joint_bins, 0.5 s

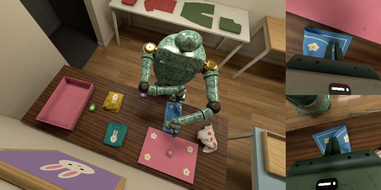R joints 83 -5 -95 106 101 -100 -41, 293 124 79, 0 15 -99, -5 99 15, 2. L joints 89 23 -102 78 109 -86 87, 540 122 16, 0 0 -100, 9 -100 0, 10. Torso joints 295. Base. Camera 821 -85 1124, -41 -10 -90, -32 95 5

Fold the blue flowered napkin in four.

128 128 128 128 128 128 128 14 128 128 128 127 128 128 128 0 128 128 128 128
